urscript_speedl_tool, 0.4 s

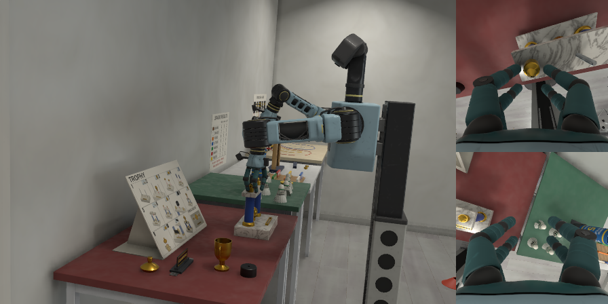R 154 223 2134, -37 91 21, -8 -25 96, 48, tips 19 -32 131, 19 32 131, -19 33 131, -19 -33 131. L 129 392 1800, 0 100 0, 49 0 87, 33, tips 18 25 131, 19 -24 131, -19 -24 131, -19 24 131. Base. Camera 587, 1 14 99, 100 -6 0

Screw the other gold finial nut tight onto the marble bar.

speedl(in_tool([0.000, 0.000, 0.000, 0.00, 0.00, 0.00]), a=5) # right
rq_move(144) # right
set_thumb([0.000, 0.000, 0.000]) # right
set_index([0.000, 0.000, 0.000]) # right
set_middle([0.000, 0.000, 0.000]) # right
set_ring([0.000, 0.000, 0.000]) # right
speedl(in_tool([0.016, 0.033, -0.001, -0.02, 0.00, -2.12]), a=5) # left
rq_move(179) # left
set_thumb([0.000, 0.000, 0.000]) # left
set_index([0.000, 0.000, 0.000]) # left
set_middle([0.000, 0.000, 0.000]) # left
set_ring([0.000, 0.000, 0.000]) # left
set_base([0.000, 0.000, 0.000])
